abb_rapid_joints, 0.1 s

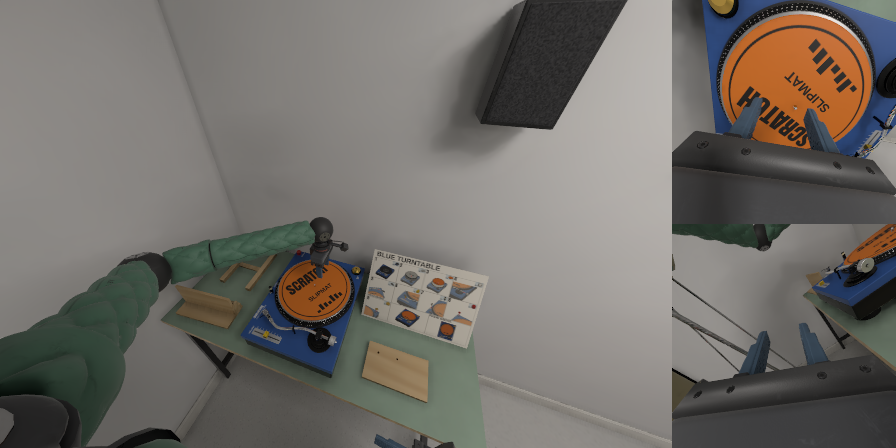R joints -47 28 -13 130 -70 49 99, 225 -68 202, 24 97 0, 88 -22 -43, 42. L joints 54 41 -73 103 62 -88 -42, 720 160 214, 0 0 -100, -98 18 0, 59. Torso joints 933. Base. Head 9 39. Camera 142 14 924, 77 12 -63, 16 -99 0
T_ROB_R: MoveAbsJ [-46.7,28.4,-13.5,129.7,-70.1,49.1,98.6], vmax, fine, tool0;
T_ROB_R: g_MoveTo 42.0;
T_ROB_L: MoveAbsJ [53.7,40.8,-72.8,103.1,61.9,-88.1,-42.0], vmax, fine, tool0;
T_ROB_L: g_MoveTo 59.5;
Set_torso [933.3];
Set_base [0.0,0.0,0.0];
Set_head [9.2,38.6];

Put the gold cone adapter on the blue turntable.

T_ROB_R: MoveAbsJ [-46.6,28.4,-13.5,129.6,-70.1,49.1,98.6], vmax, fine, tool0;
T_ROB_L: MoveAbsJ [52.8,46.1,-72.6,107.8,63.0,-87.4,-42.1], vmax, fine, tool0;
Set_head [9.1,38.6];
